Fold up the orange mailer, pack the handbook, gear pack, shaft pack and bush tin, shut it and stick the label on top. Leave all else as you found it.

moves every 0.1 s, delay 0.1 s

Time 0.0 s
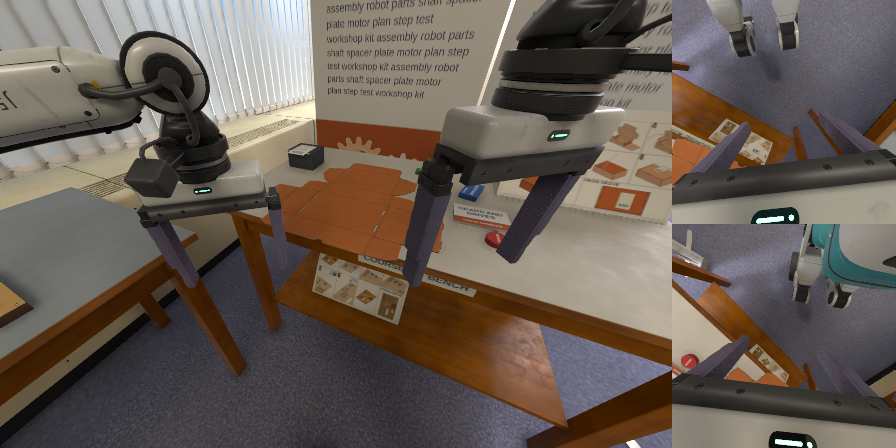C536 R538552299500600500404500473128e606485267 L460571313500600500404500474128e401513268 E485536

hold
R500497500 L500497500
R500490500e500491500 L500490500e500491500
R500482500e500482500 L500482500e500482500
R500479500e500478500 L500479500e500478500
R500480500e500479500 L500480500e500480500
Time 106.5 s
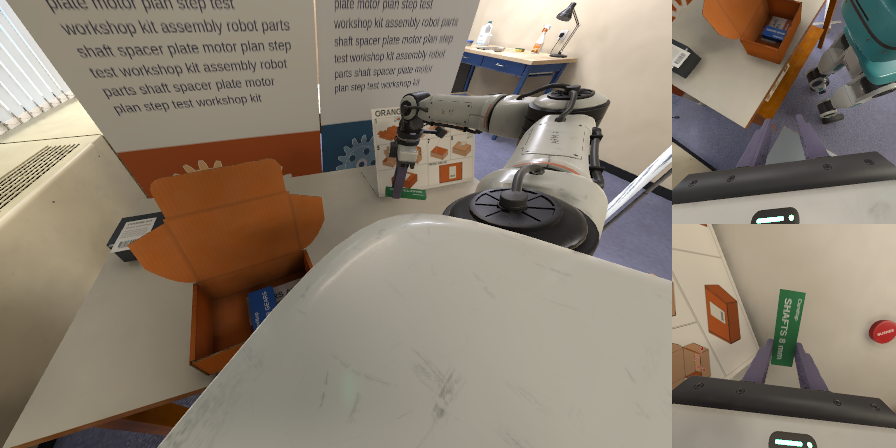C544 R549613404500600500484500401039e584533339 L393572220531587540579500439044e408542134 E440544

B501500424
B501500427
B501500431
B501500436
B501500442
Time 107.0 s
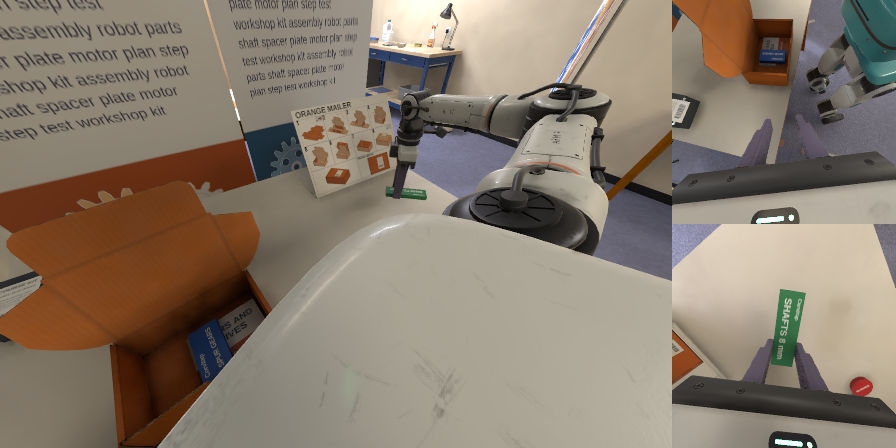C544 R549613404500600500484500401039e582533340 L393572220531587540579500439044e411542131 E440544

R499500500500500499500 B501500449
L500500499 B501500457
R499499500 B500500467
R499499500 L500500499 B500500476
R499499500 B500500486
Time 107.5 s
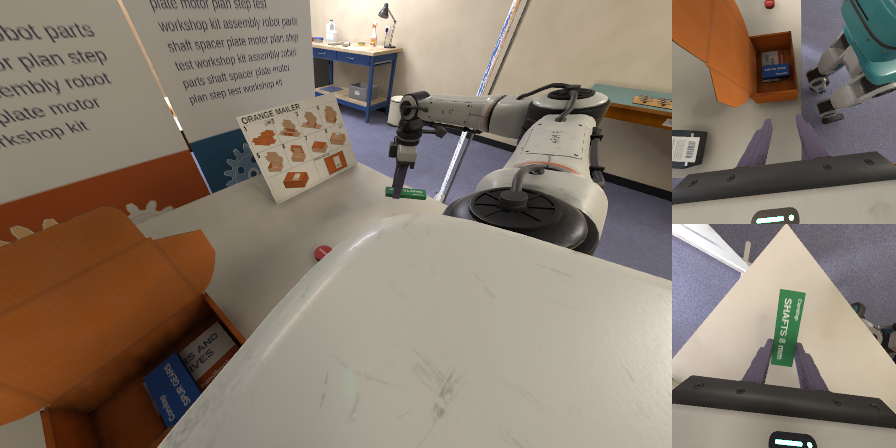C544 R549613404500600500484500401039e583533340 L393572220531587540579500439044e409542133 E440544

R498499501 L500500499
hold
hold
hold
hold
E510500
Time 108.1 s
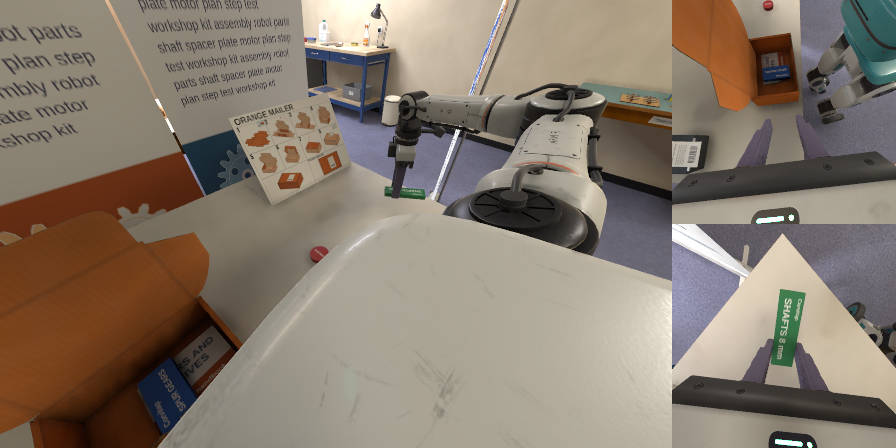C544 R549613404500600500484500401039e584533339 L393572220530587540579500439044e409542133 E440544

E534500
E567500
E599500
E623500
E636500
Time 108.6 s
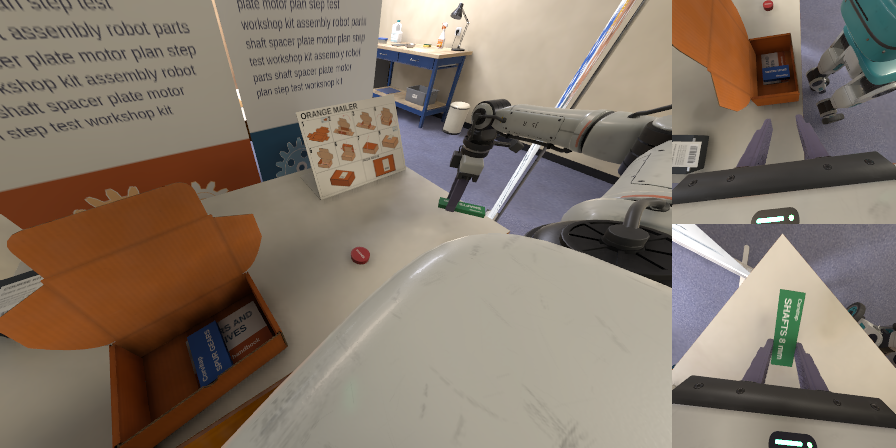C544 R599613381500600500455500411039e613533309 L395572253541587529557500418044e383542166 E458544

E636500
E622500
E597500
E562500
hold
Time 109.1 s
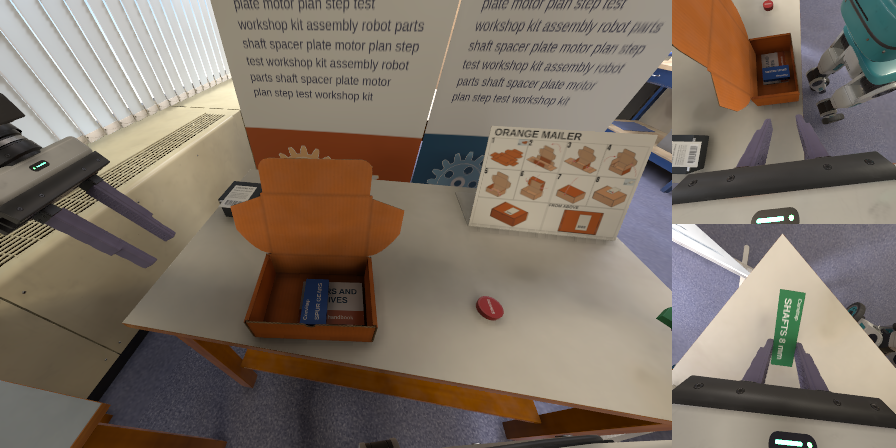C544 R671613287500600500409500458039e637533222 L431572312550587497494500400044e368542251 E496544

hold
hold
hold
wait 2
R478498505500493500500
R455496509500485500500
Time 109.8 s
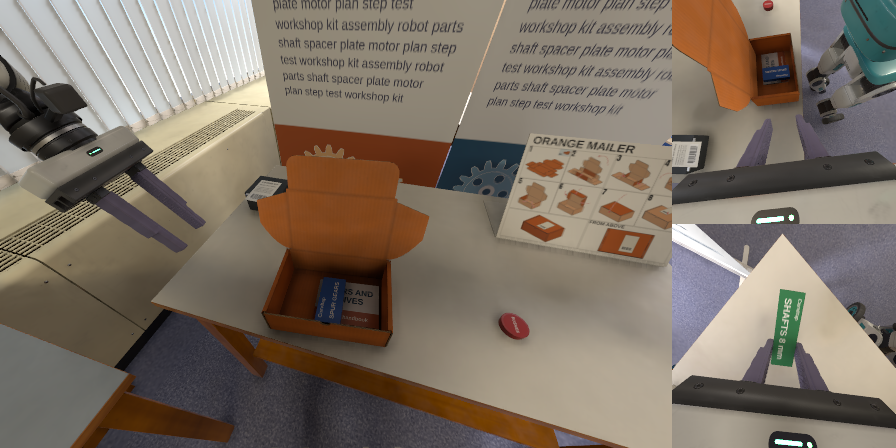C544 R675613275500600500407500464039e636533212 L437572317550587494487500401044e370542260 E500544

R448495510500483500500
R448496510500483501500
R448497510499483501500e500502499
R448497510499483501500
R448496510500483501500
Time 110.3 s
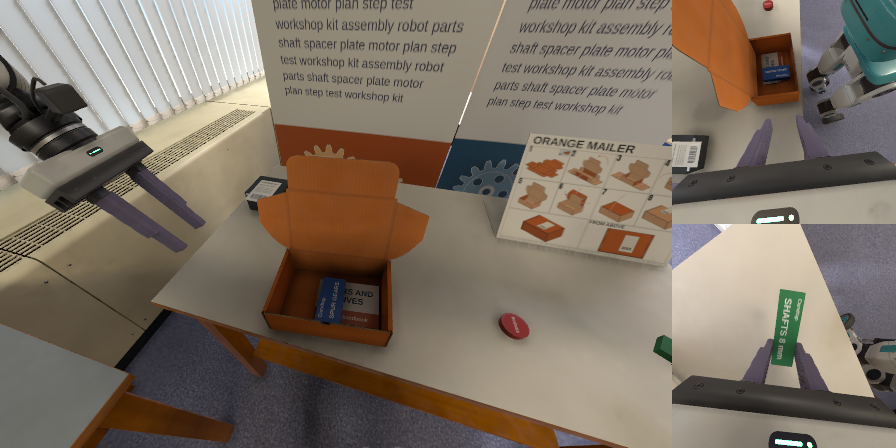C544 R648611281501600500422500437039e635531208 L437572317550587494487500401044e370542260 E500544

R448496510500483501500
R448496510500483501500
R448496510500483501500
R449496510500483500500
R449497510500483500500
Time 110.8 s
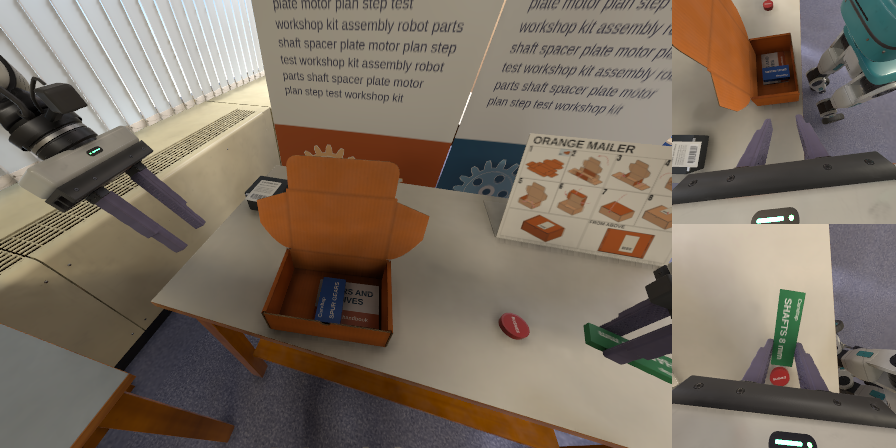C544 R622609286500600500444500417039e636532214 L437572317550587494487500401044e370542260 E500544

R449497510499483501500
R449496510499483501500
R449496510500483501500
R448496510501483501500
R448496510500483500500e491511551
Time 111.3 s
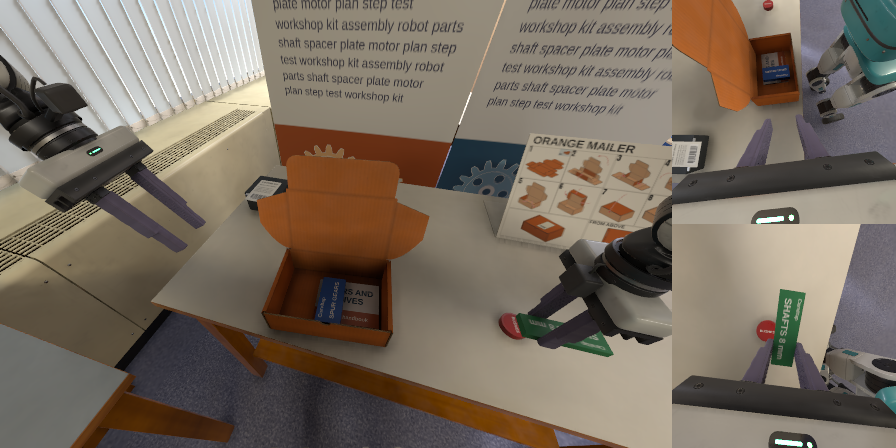C544 R590607292500600500478500403039e637539233 L437572317550587494487500401044e370542260 E500544

R449496511500483500500e485509554
R449496511500483500500e480510554
R449497509500483501500e476509551
R449496510500483501500e471506550
R448496510500484501500
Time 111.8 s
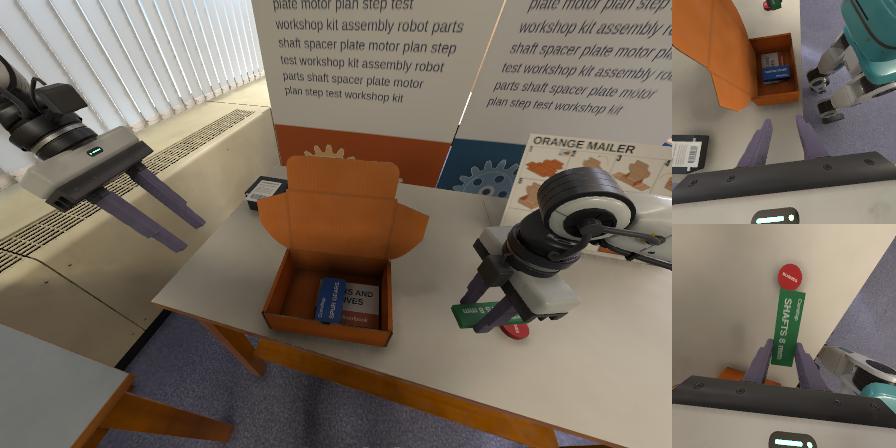C544 R561605297500600500511500401039e627545263 L437572317550587494487500401044e370542260 E500544

R448496510500484500500
R449496511501483500500
R449496510501483501500
R449496510500483501500
R449496510500483501500
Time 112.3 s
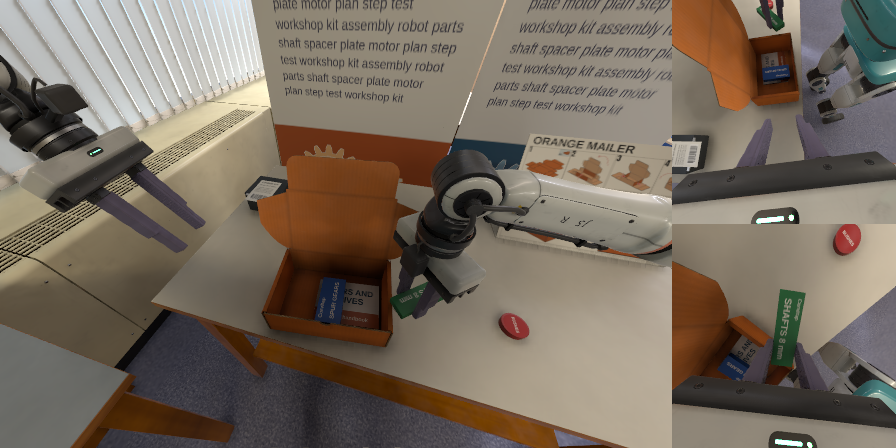C544 R535603302501600500539499408039e605547288 L437572317550587494487500401044e370542260 E500544

R452497509501481501500
R471498506501469501500
R491499502501457501500
R500499500500452501500
R501503500500454500500
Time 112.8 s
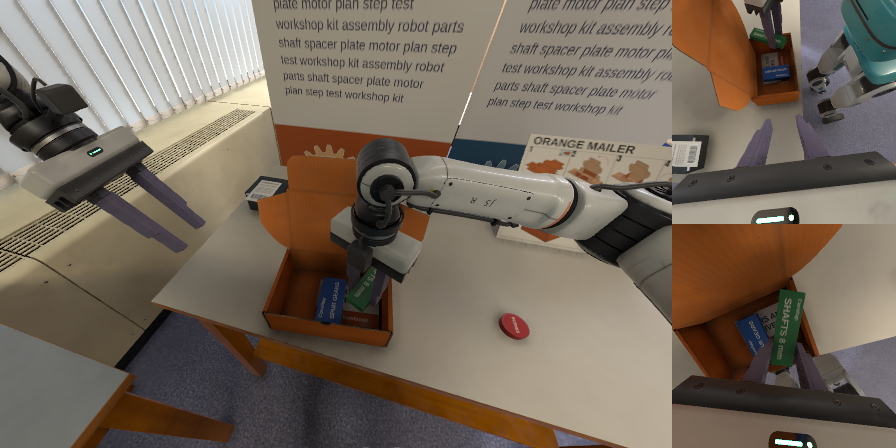C544 R513602307500600500583500444039e587546298 L437572317550587494487500401044e370542260 E500544

R501521501500472500500
R501540500500491500500
R501545500
R500540500e502516496
R500528500
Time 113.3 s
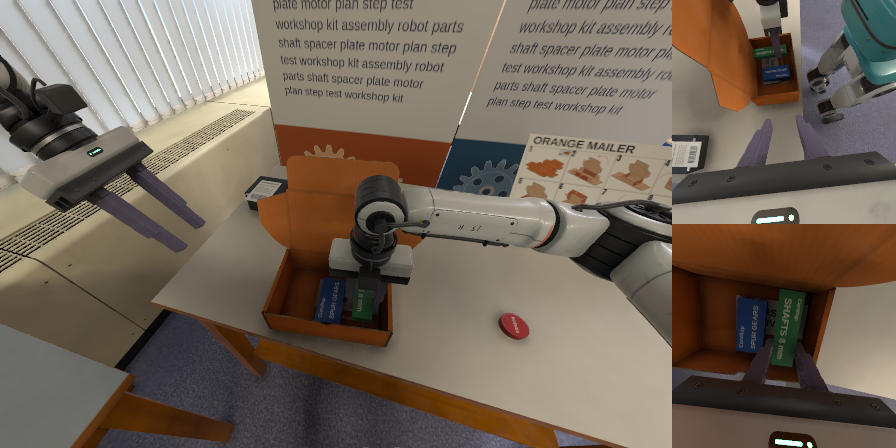C544 R513616307500600499599500486039e587553296 L437572317550587494487500401044e370542260 E500544

R500516500501500500510
R500507500
hold
hold
hold
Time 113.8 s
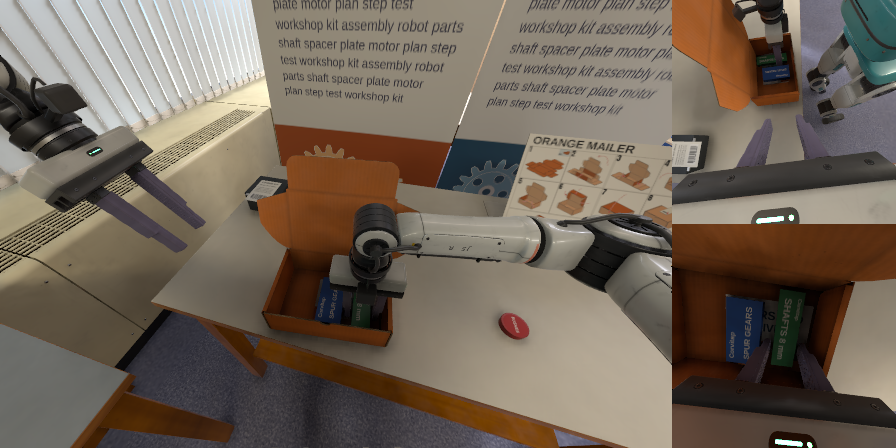C544 R513625307500600500599500485049e588556296 L437572317550587494487500401044e370542260 E500544

hold
R500478500
R500456500
R500449500
R503454499500499500535
R521472498502494501500
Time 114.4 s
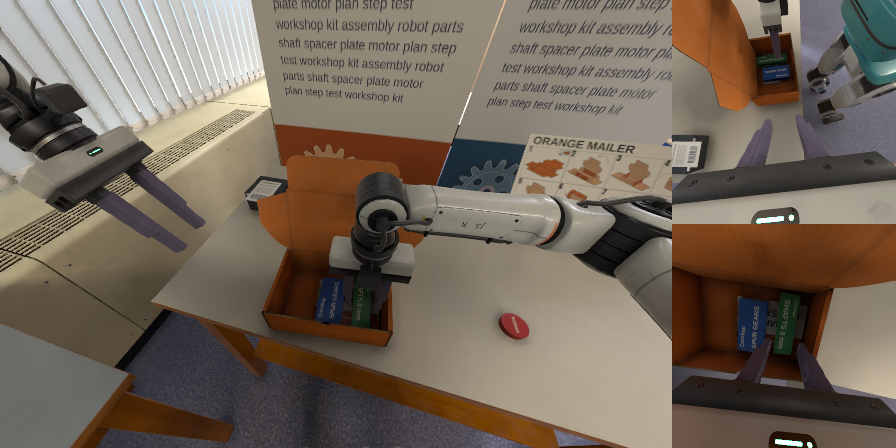C544 R513610307500600500599500485049e588549297 L437572317550586494487500401044e370542260 E500544

R540491496503488501500
R548500496504485501500
R549502496504485501500
R548501495504485501500
R548501495504485501500
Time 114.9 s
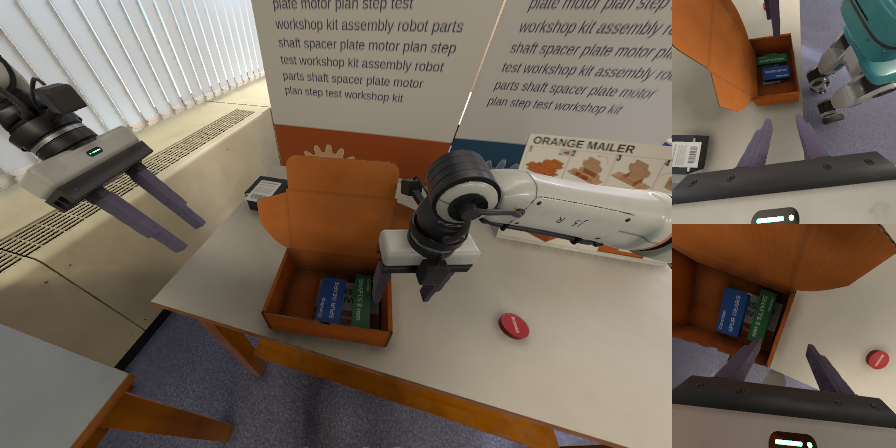C544 R533603305497600507600503507084e609546285 L437572317550586494487500401044e370542260 E500544

R549501495504486501500
R548501496504486501500
R548501496505485501500
R548500495505485501500
R548500495504485501500
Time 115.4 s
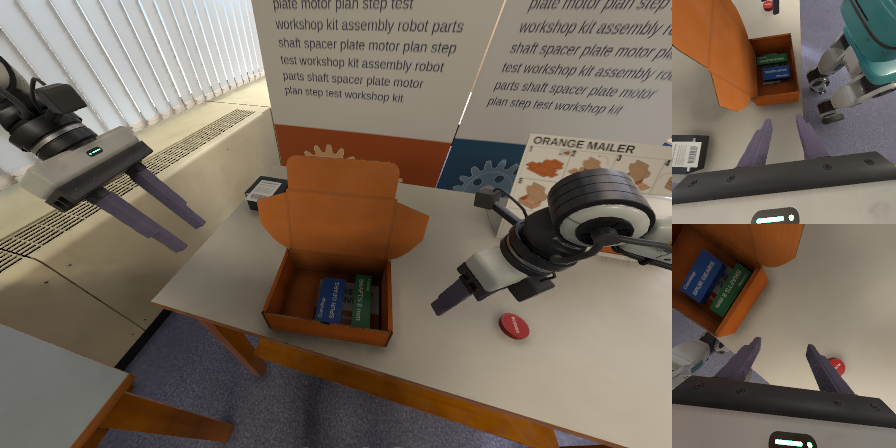C544 R560603302491599514594504535084e631543255 L437572317550586494487500401044e370542260 E500544

R548501495504485501500
R548501496505485501500
R548500496505485501500
R548500496504485501500e499489457
R545501495504486501500e496493467
